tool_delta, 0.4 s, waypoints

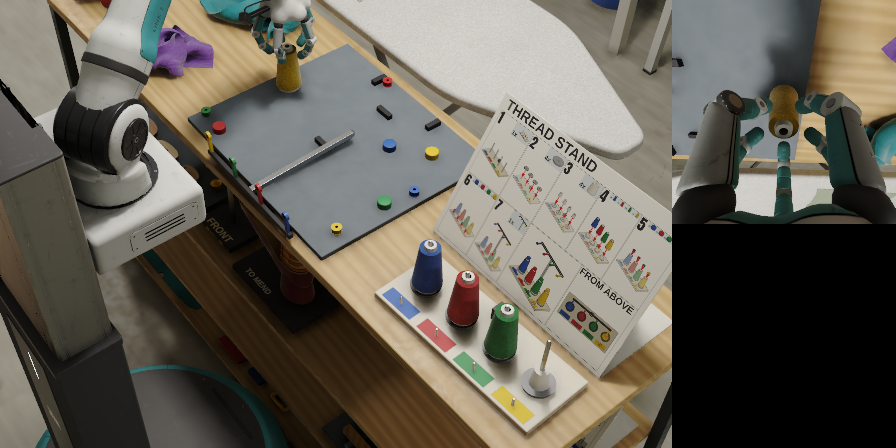R -108 1304 1688, 0 100 -1, 24 1 97, 54, tips 0 -35 147, 33 -11 146, 21 29 147, -21 28 147, -33 -11 146. Base. Camera 2259, 0 74 67, 100 0 0

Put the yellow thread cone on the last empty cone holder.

R500500520500500500499t500500500i500500500m500500500r501500500l500500500 B500500500
